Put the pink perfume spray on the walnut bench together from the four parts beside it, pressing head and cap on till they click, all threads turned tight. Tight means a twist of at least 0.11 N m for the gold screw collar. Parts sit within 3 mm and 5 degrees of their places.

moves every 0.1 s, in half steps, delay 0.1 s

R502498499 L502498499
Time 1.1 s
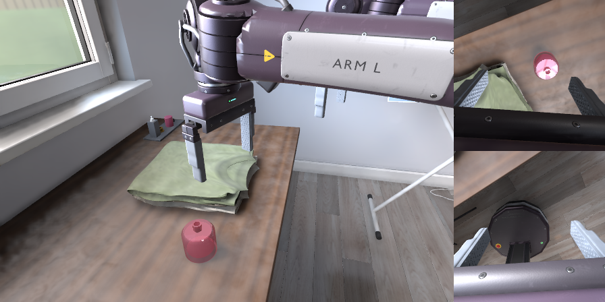C530 R562559404500600500568500574110e642515362 L498559349500600500432500426110e565513294

B500499502
B500496507
B501492514
B501488521
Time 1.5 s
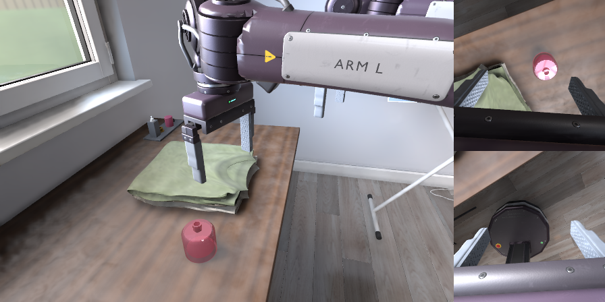C530 R561559404500600500567500575110e642515362 L498559348500600500433500425110e565513294

B502483528
B502479535
B503476542
B504473548
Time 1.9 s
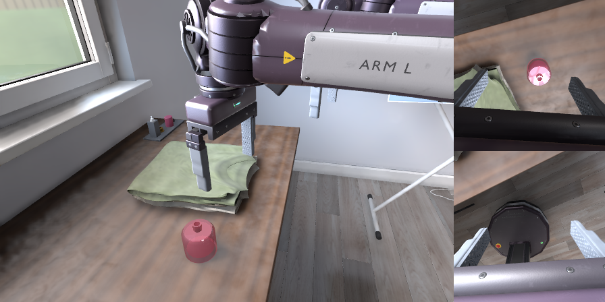C530 R557559405500600500559500580110e641515370 L500559343500600500441500419110e571513295

B504470553
B504467558
B505464563
B506461568
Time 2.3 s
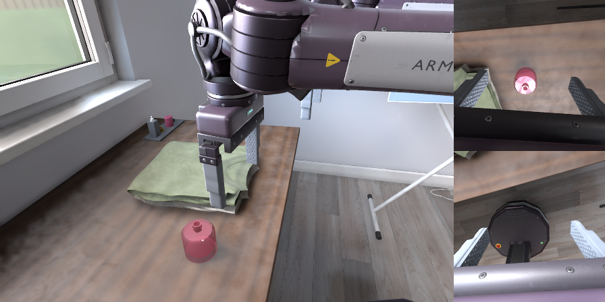C530 R550559404500600500545500589110e639515383 L503559333500600500455500411110e581513298

B506459571
B506458574
B507456577
R502500499 B507455580
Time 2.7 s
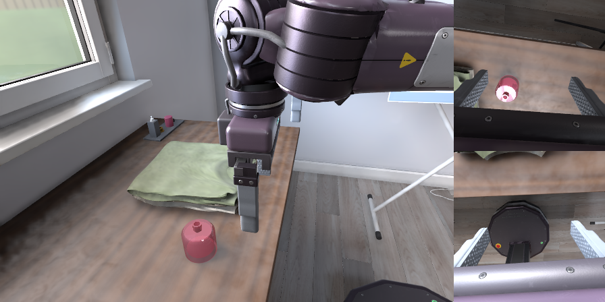C530 R540559402500600500524500597110e631515401 L511559323500600500476500403110e594513306

B507454581
B507453582
B508453582
B508453582
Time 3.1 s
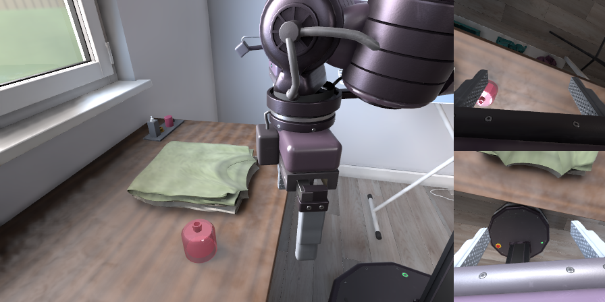C530 R530559397500600500499500600110e619515419 L521559313500600500501500400110e606513317

B507454581
B507455580
B507456578
B506457575
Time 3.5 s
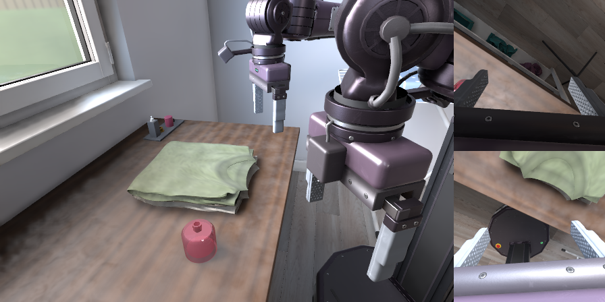C530 R521559390500600500474500597110e602515433 L534559307500600500526500403110e615513331

B506459571
B506461567
B505464564
B504467559
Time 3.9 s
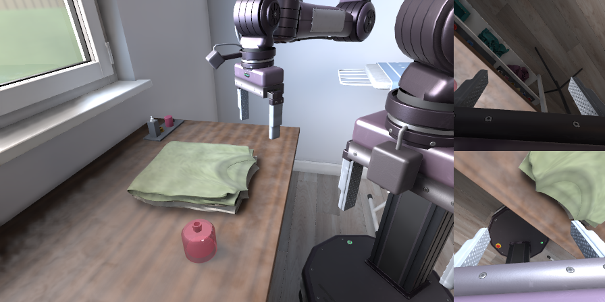C530 R515559382500600500454500589110e584515442 L545559304500600500546500411110e619513346

B504470553
B504473547
B503476542
B502480535
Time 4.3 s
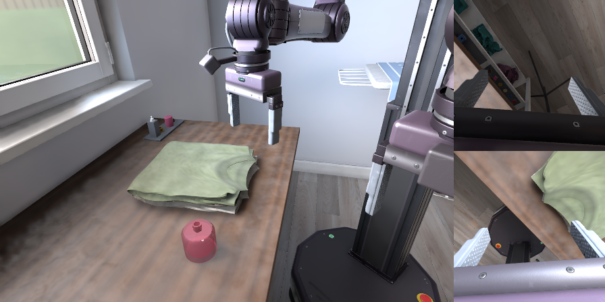C530 R512559376500600500440500580110e570515446 L555559303500600500560500420110e621513357

B501484529
B501488522
B501491515
B501495507
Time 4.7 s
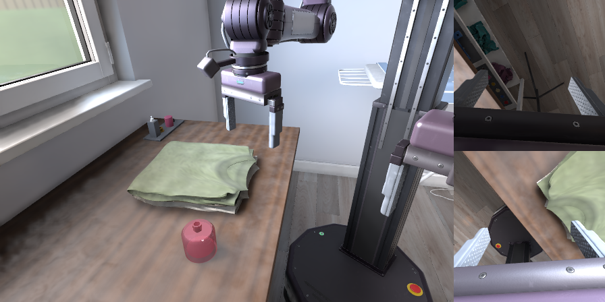C530 R511559372500600500434500575110e562515447 L559559303500600500566500425110e621513363

hold
hold
hold
hold
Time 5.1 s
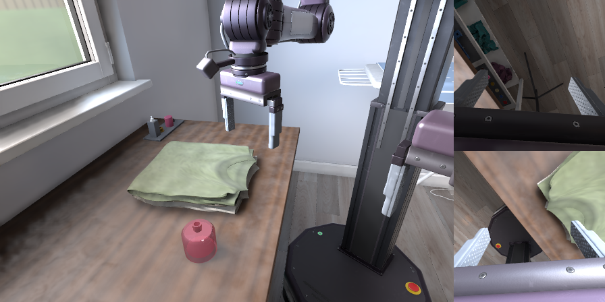C530 R511559372500600500433500575110e561515447 L560559303500600500567500425110e621513364

hold
hold
R495498509500502500500 L497498503498508501500
R490496517498504501460 L494498507495516504486
R483496531499508503460 L488496512492528508500
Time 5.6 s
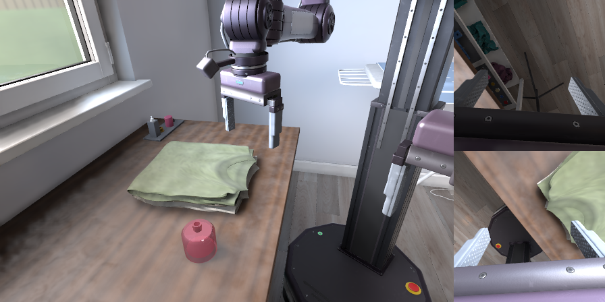C530 R511559372500600500434500575110e561515447 L559559303500600500565500424110e621513364

R473494544497512503460 L480496515491542510500
R464494554497514503500 L476494516488552512500
R459492558497516503460 L473494520484558513500
R458492561498516505460 L472496520483560511500
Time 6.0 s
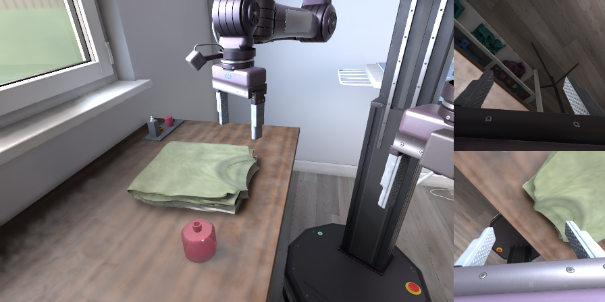C530 R505558381498600498440500580089e564515451 L555558306492599494540497408096e624514364

R458492561498516505466 L471494519481560512500
R458492561498516505500 L471494519481558512500
R458492561498516505500 L472494520480558510500
R459492562498518505500 L472492520479558511500
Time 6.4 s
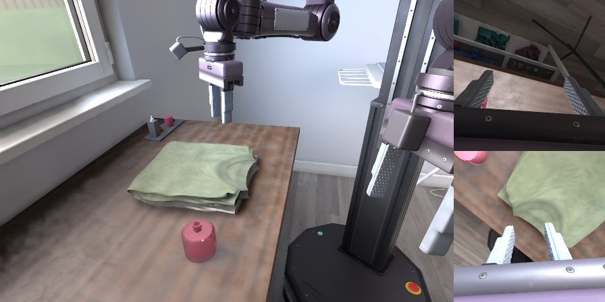C530 R495556394494600496450500587040e567514454 L548557310479597486496485401096e633514358

R458492561498518505500 L472494520476558510500
R458492561498516505500 L472494520476558510500
R459490562499516507500 L472492520476556510500
R459490562499516507500 L472492520474556511500
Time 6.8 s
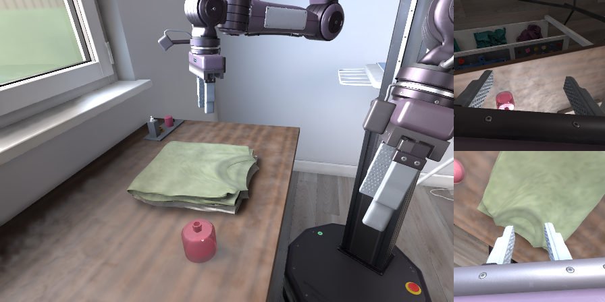C530 R485555408490599495462501593040e569514454 L542556314465592482455467417096e644510340

R457492563500516504500 L470492521472556511500
R456492561500516504500 L470490521470554512500
R456492561499518507500 L470490521469552513500
R459492562499518507500 L470490521468550511500
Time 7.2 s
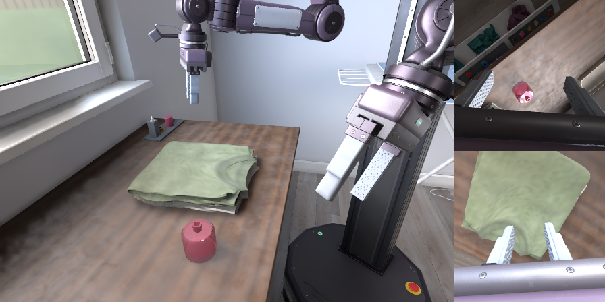C530 R475553421486599496474500597040e568514452 L535555319450585481430448451096e650502326

R459490562500516504500 L471490523466550512500
R457490563500516504500 L471490523466550512500
R457492563500516506500 L472490522464548513500
R459492562500518506500 L471490523462548513500
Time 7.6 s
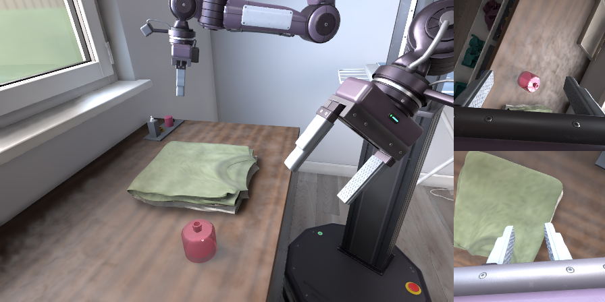C530 R465551435482598497487501599040e564515450 L528554324437576483424435496096e650495318

R459490562500518506500 L473492524462546513500
R459492562500516506500 L473492524462544513500
R459492562500516506500 L473492524460544514500
R459490562500516506500 L473490524461542516500
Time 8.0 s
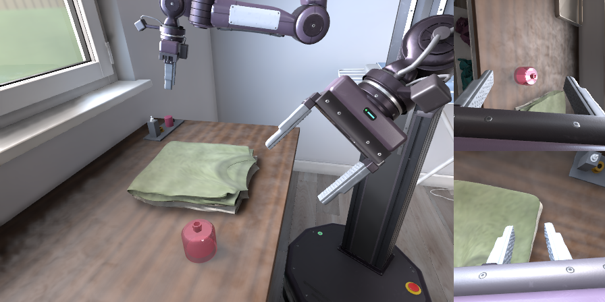C530 R456550449477597500500500600040e557515449 L522552329425564487437434540096e648493314

R459490562500516506500 L473490524459540517500
R459490562500516506500 L473490524457540518500
R459492562502516506500 L475490523457538518500
R459490562502518506500 L476490525458536519500
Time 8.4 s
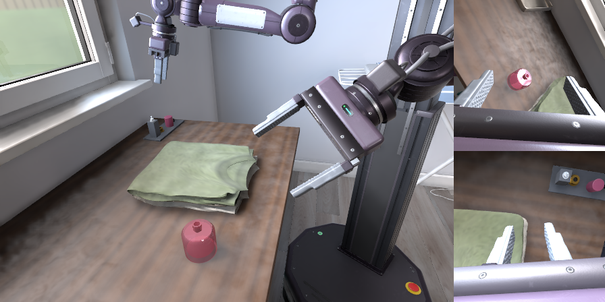C530 R446548462473596503512501599040e549514451 L515550334415552495463446576096e644492313

R460490564502518506500 L476490525458534519500
R459490562500516506500 L476490525456532520500
R461490562500516506500 L476490525457530522500
R465490556502514506500 L479492522462526522500
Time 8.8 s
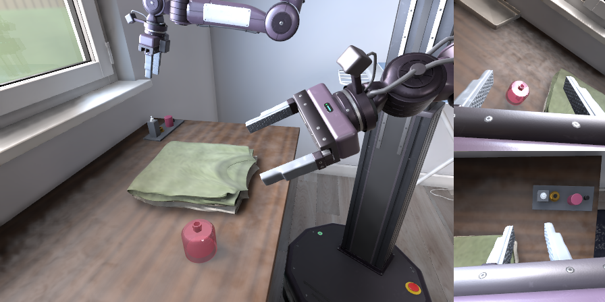C530 R436547476470595507525500597040e540512455 L509548339408538504492472596096e639492312

R472490546502512506500 L483492518467522520500
R481492532502510504500 L490494513477516514500
R491494521501506502500 L495494509486508508500
R498496510 L500498504493504503500
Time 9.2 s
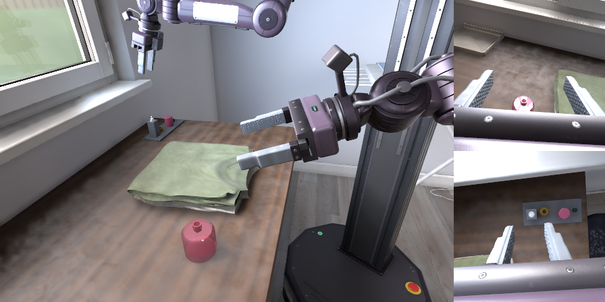C530 R429546487468594511534500594040e533509459 L505547343404527511511497599096e634492313

hold
hold
hold
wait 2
R506496500 L504498500
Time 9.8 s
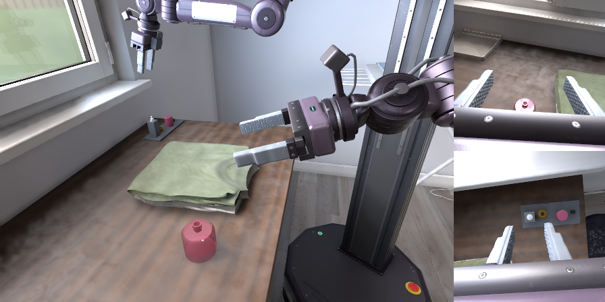C530 R428545488468594512535500594040e533509459 L504547344404526512513500599096e634492313

hold
L506498500
hold
hold
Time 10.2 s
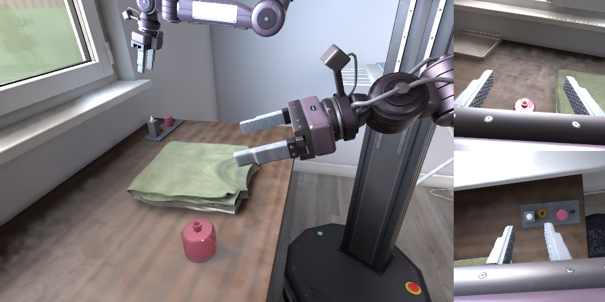C530 R429545488468594512535500594040e533509459 L504547344404526512513500599096e634492313

hold
R502504499e498506505 L502506499e496508502
R503516501e498518505 L502518499e496522502
R504530500e499532503 L503530501e498534501
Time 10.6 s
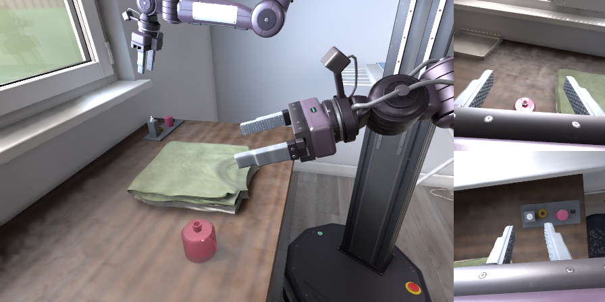C530 R429547488468594512535500594040e533509459 L504548344404526512513500599096e634493313

R504540498e498540501 L503540501e496542502
R502550499e500542500 L503550501e495546504
R503548501e500540500 L504550500e495546504
R503540501e498540501 L504542500e496542502
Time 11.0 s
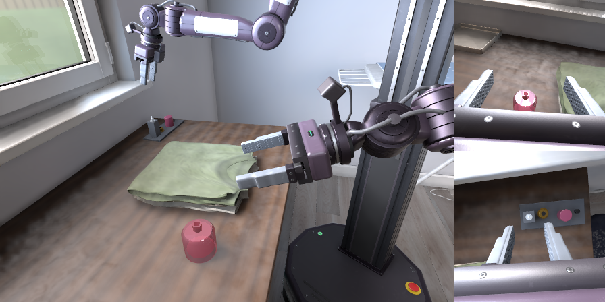C530 R429557488468594512535500594040e533518459 L504558344404526512513500599096e634502313

R504536500e498540501 L502536499e498542501
R504536498e498540501 L502536499e498540501
R504536498e498538501 L504538500e496540500
R502536499e498538501 L504536498e497538499
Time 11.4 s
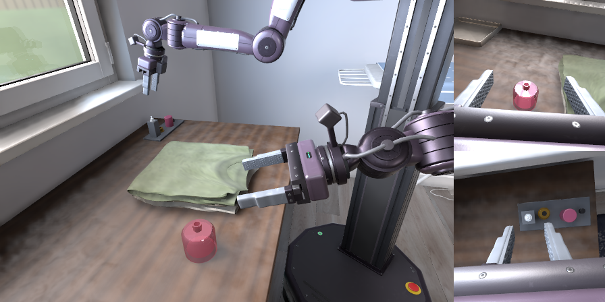C530 R429566488468594512535500594040e533527459 L505567344404526512513500599096e634511313

R503536501e498538501 L502536499e498540501
R503536501e498538501 L502536499e496540502
R502536499e498538501 L503538501e496540502
R502534499e498538501 L502536499e497538499
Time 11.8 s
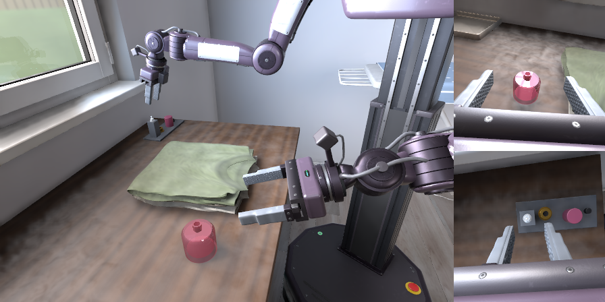C530 R429575488468594512535500594040e533535459 L505576344404526512513500599096e634520313

R502528499e496538502 L503528501e498536496
R503516501e496530502 L504516500e500526496
Re498512501
hold
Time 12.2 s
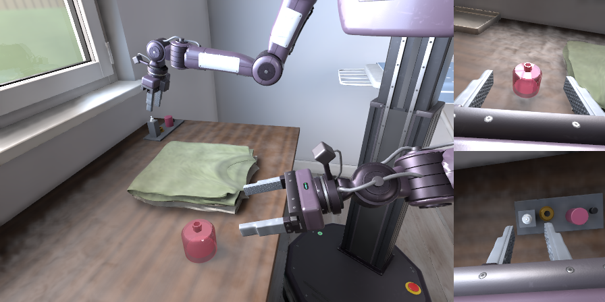C530 R429580488468594512535500594040e533544459 L505581344404526512513500599096e634527313

L502500499
hold
hold
R497504497502500499488 L494512500
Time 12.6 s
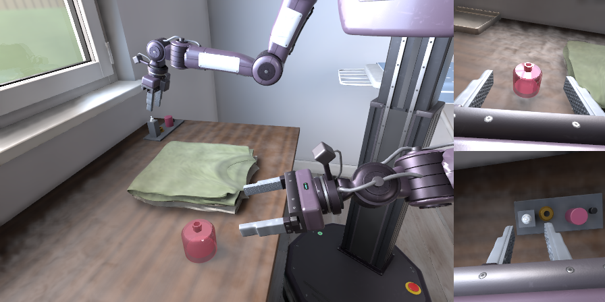C530 R429580488468594512535500594040e533544459 L505581344404526512513500599096e634527313

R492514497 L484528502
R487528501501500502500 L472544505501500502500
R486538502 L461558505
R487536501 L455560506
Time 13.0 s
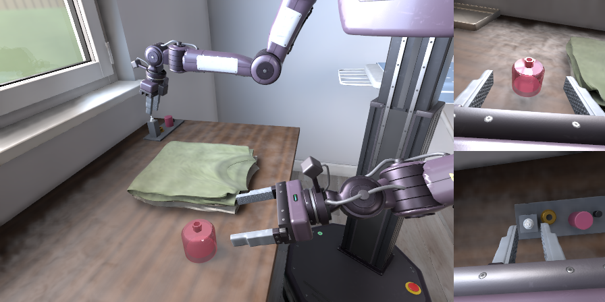C530 R426585488468594512535500594028e532543460 L499589345404526512513500599096e629530316

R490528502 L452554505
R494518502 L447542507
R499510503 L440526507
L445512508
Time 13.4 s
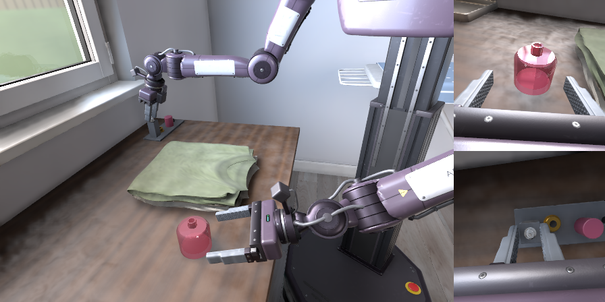C530 R424591488468594512535500594028e530542460 L487600346404525513513500599096e615535327

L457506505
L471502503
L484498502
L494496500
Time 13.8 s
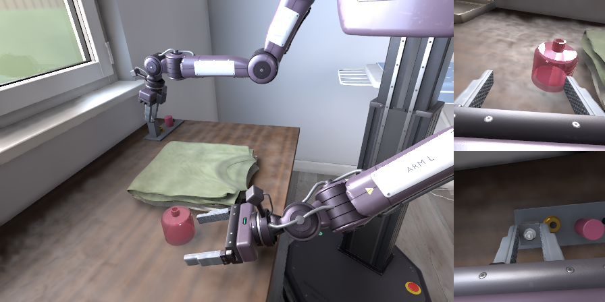C530 R423591489468594512535500594028e530542460 L478602347404525512513500599096e604535335

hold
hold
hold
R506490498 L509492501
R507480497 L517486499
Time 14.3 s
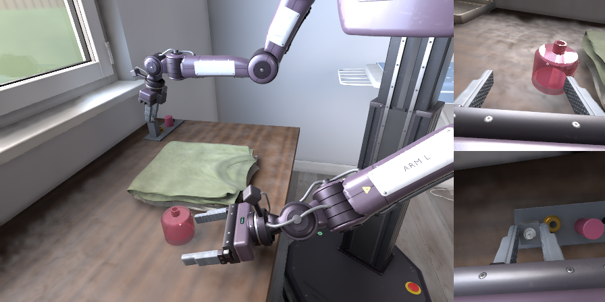C530 R424591489468594512535500594028e530542460 L477602347404525512513500599096e603535336

R514466497 L528478495
R517454495500500500512 L539468495
R517448493 L550458495
R515450494501500502500 L554452495
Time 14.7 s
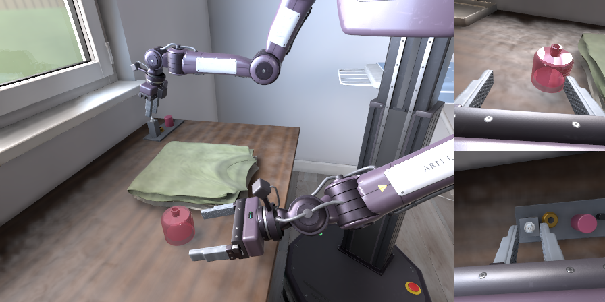C530 R426585488468594512535500594028e532543460 L482597347404526512513500599096e610535329

R511462495 L545448503500506500500
R506476500501500502500 L531444513501510502500
R503486501 L515446520501514502500
L504454524500516500500
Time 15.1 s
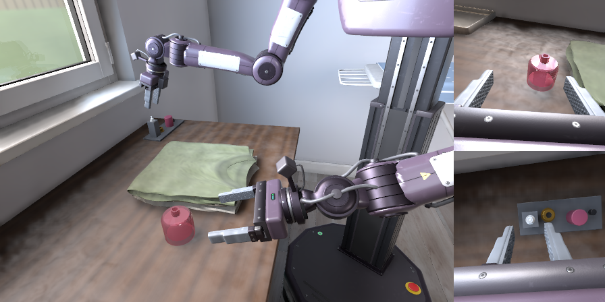C530 R428576487466593513535500594040e533543460 L492586347405525515516500599096e622530318

L497462523500514500500
L498476516500510500500
L499486509500506500500
hold
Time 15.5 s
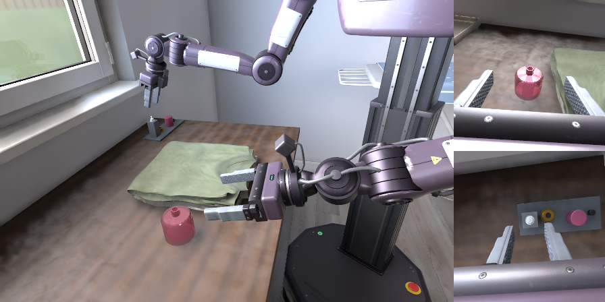C530 R428576487466593513535500594040e533543460 L491578352407526525526500597096e622527314

L502498499
hold
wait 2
R502502499 L503502501
R502512499e496512500 L503512501e496514502
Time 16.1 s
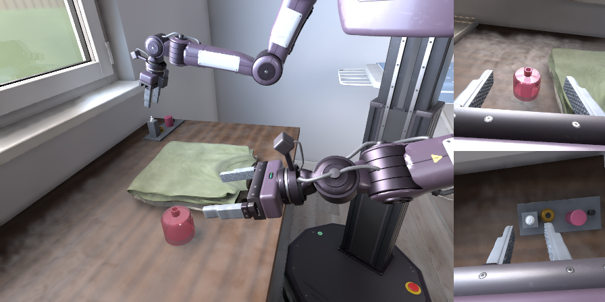C530 R428576487466593513535500594040e533543460 L491578352407526526527500596096e621526314

R504520500e496524500 L503520501e498524501
R504518498e498522501 L502518499e498522501
R502504499
hold
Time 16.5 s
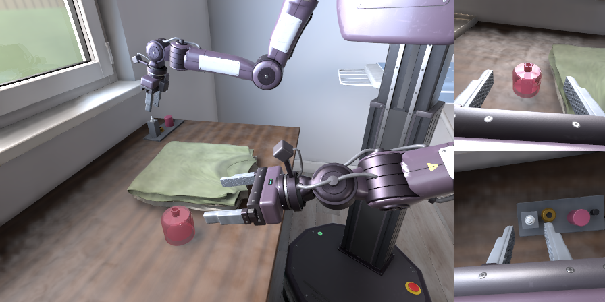C530 R428580487467593513535500594040e533547460 L491582352407526526527500596096e621530314

hold
hold
hold
R499506503500498500488 L494512502
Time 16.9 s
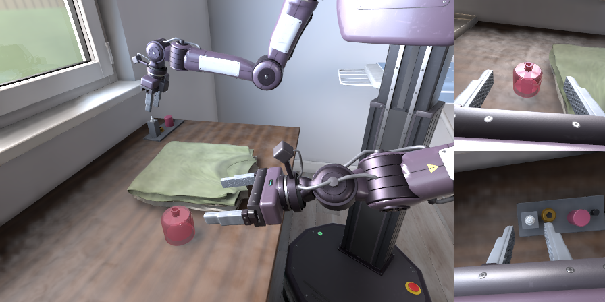C530 R428580487466593513535500594040e533547460 L491582352407526526527500596096e621530314

R495516504 L484526504
R492530506 L473544509
R487538505 L463556511
R489534505 L458560513
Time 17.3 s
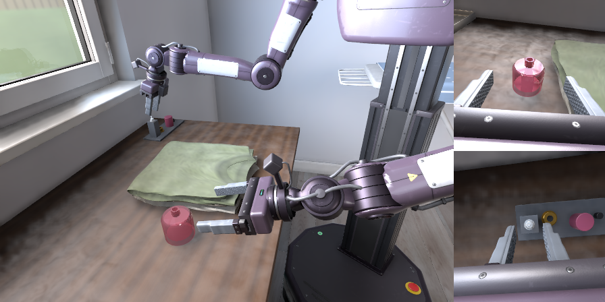C530 R426585488467593513534500594029e532547460 L486589354407526526527500596096e616533318

R493526503 L454554515
R496516502 L446540516
R498508501 L440524516
L446512516
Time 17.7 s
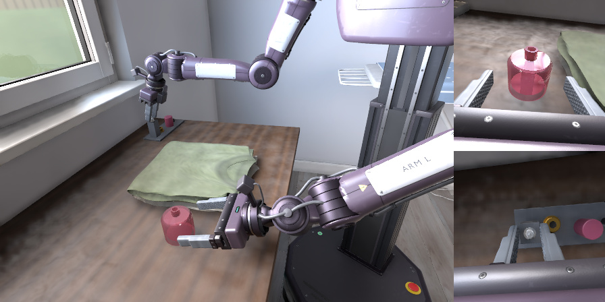C530 R424591488466593513534500594028e530546460 L474600357407525526527500596096e603536332

R503500501 L459504510
L474500506
L486498503
R504496498 L496498502
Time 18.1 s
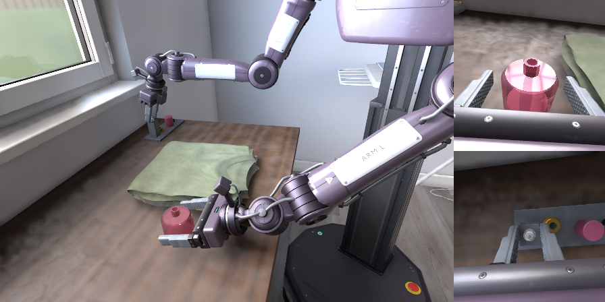C530 R423591489466593513534500594028e530546460 L465602359407526526527500596096e590534344

hold
hold
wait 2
L504496500501500502500
L504494500
